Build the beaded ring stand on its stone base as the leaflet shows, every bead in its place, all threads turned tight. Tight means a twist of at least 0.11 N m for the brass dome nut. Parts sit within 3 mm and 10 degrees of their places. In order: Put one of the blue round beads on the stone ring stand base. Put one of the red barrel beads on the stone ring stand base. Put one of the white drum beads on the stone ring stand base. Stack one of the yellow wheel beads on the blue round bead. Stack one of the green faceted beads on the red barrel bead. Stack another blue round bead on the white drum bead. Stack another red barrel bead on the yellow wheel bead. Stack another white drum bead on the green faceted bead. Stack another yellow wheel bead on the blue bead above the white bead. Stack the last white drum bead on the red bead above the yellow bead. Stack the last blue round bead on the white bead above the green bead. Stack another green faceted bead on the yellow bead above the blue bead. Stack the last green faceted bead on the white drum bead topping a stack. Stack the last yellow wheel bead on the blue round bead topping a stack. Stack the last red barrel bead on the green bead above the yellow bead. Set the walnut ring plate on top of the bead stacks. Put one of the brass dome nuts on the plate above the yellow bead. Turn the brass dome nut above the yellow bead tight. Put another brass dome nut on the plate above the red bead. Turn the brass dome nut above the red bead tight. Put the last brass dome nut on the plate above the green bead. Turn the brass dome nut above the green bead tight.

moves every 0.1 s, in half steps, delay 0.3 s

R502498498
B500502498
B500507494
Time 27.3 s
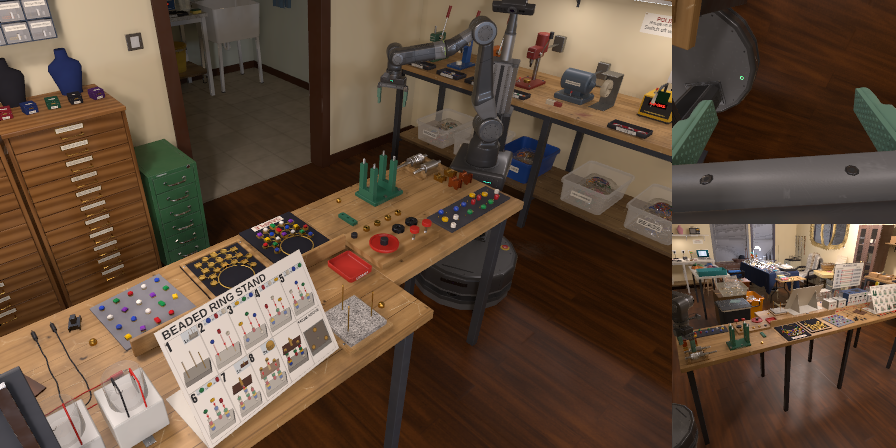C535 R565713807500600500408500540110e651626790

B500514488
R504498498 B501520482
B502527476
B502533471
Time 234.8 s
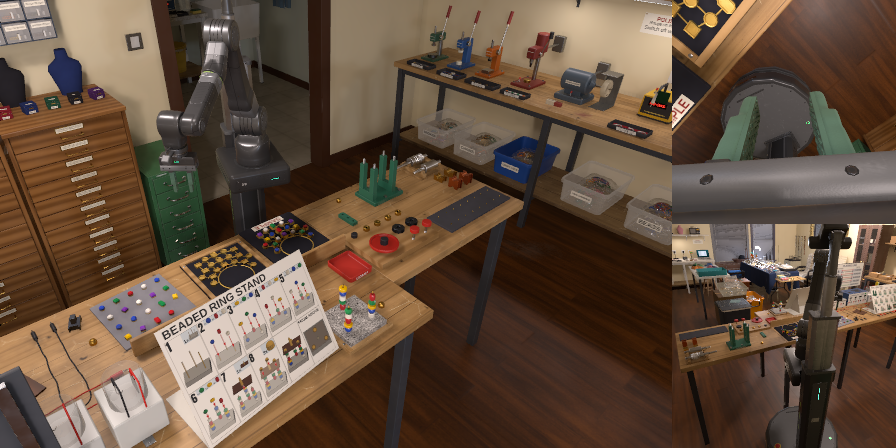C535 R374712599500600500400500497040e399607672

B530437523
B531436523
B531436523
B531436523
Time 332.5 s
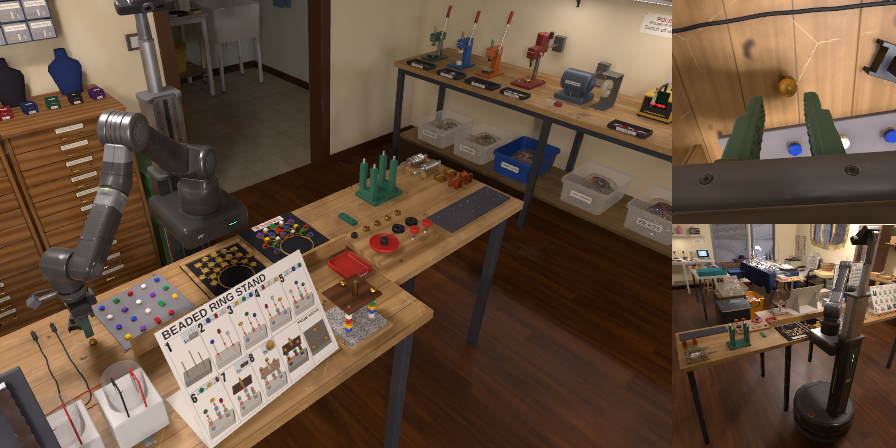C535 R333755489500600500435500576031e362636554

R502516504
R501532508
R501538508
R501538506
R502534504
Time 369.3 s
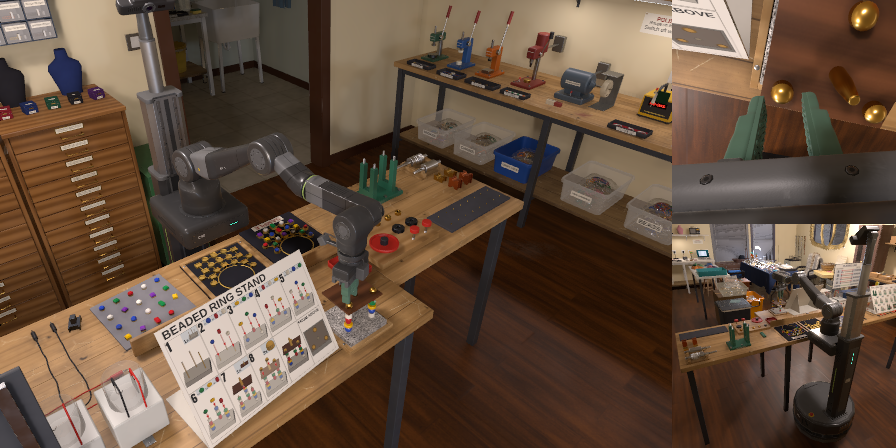C535 R510726499500600500550500586028e453659572

R501468605500416500500
R501470603500418500500
R499476586502434500500
R497482564502452500500
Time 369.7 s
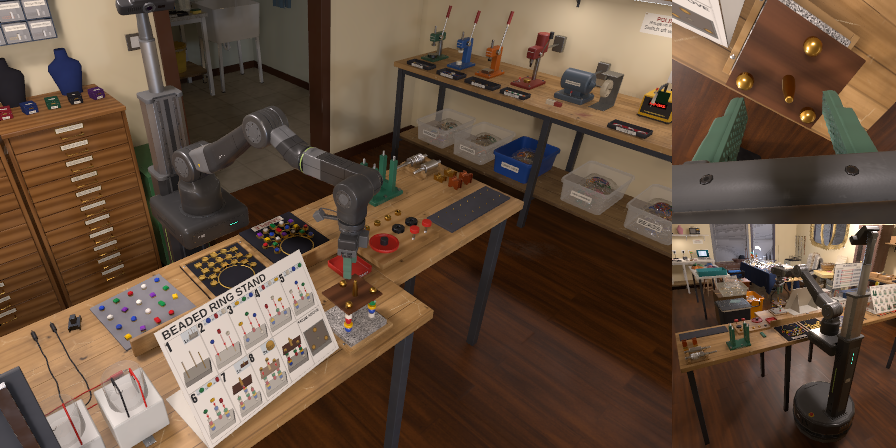C535 R510714519500600499498501600060e449639584

R499492532500474500500
R499496510500492500500
hold
hold
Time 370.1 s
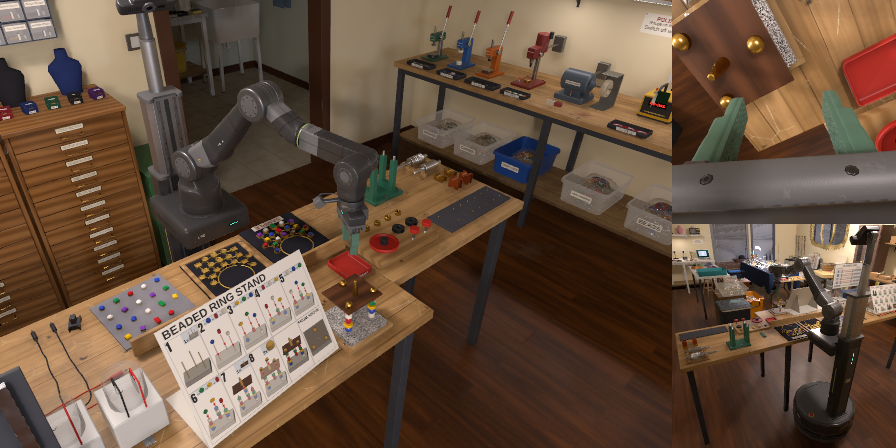C535 R510711530500600499468501595060e445630593

hold
hold
hold
hold
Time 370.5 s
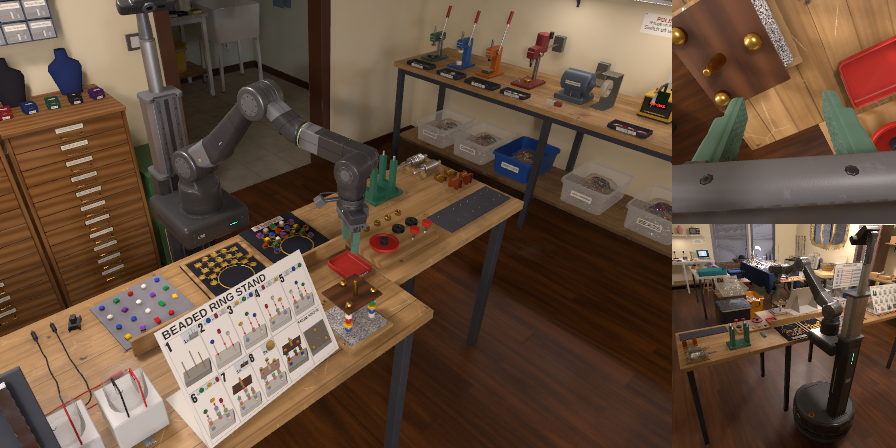C535 R510711530500600500468500595060e445630593

hold
hold
hold
hold
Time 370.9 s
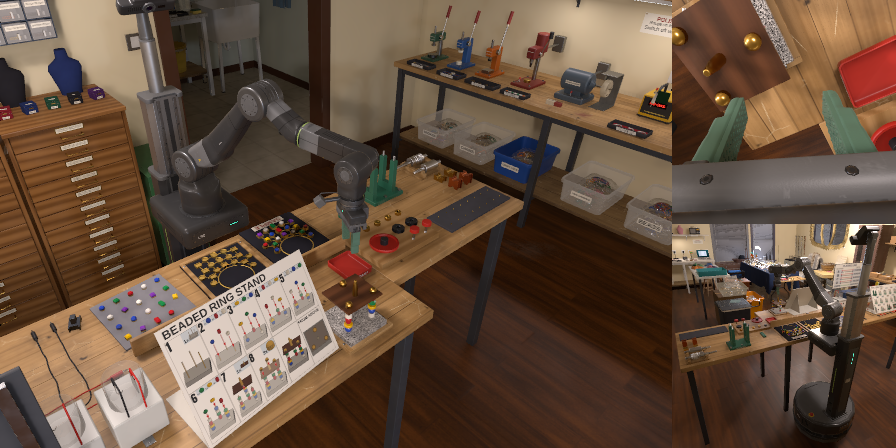C535 R510711530500600500468500595060e445630593

hold
hold
hold
hold
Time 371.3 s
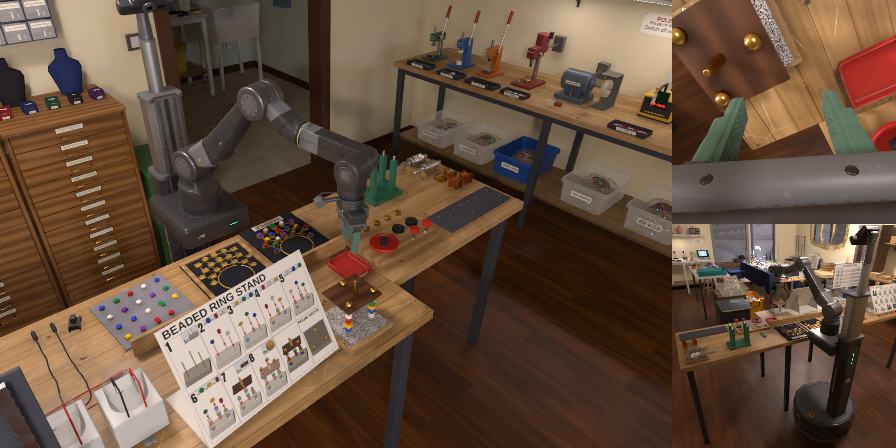C535 R510711530500600500468500595060e446630593

done
